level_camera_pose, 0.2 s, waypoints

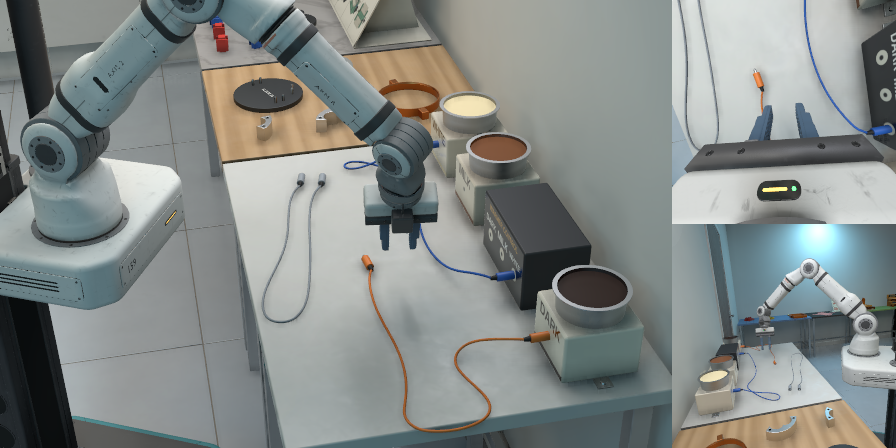R 71 987 1501, -1 94 34, 100 0 3, 33. Base. Camera 1074, -2 54 84, 100 3 0
R518747625499594534600500503033 B500500500

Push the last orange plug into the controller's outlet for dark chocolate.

R510750634492594533597500523033
